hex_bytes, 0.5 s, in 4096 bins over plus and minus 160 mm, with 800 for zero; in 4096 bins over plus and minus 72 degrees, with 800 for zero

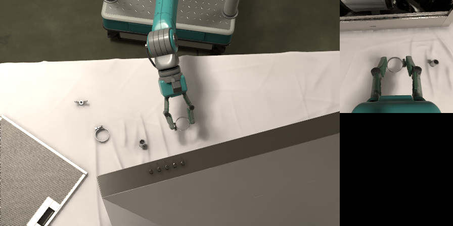R 82 1528 568, 25 55 -80, -96 1 -29, 48. Camera 1597, 3 93 36, 100 -3 0

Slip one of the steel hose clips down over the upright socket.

7ECD038A97BA7FE8289A8
